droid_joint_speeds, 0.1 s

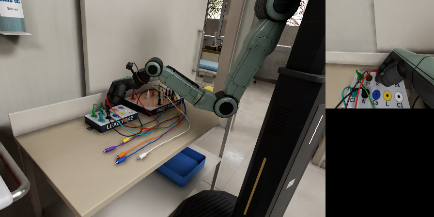R joints -54 9 110 -6 -72 59, 422 496 73, -11 57 -81, 99 12 -5, 0, tips 18 44 149, 21 70 151, 8 54 75, -13 51 67. Torso joints 608. Base. Camera -378 748 424, 76 -51 -40, -52 -85 9

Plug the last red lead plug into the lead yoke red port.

[0.00, -0.01, -0.04, 0.00, 0.05, 0.01, 1.00, 0.000, 0.000, 0.000, 0.000, 0.000, 0.000, 0.000, 0.000, 0.000, 0.000, 0.000, 0.000, 0.000, 0.000, 0.000, 0.00]
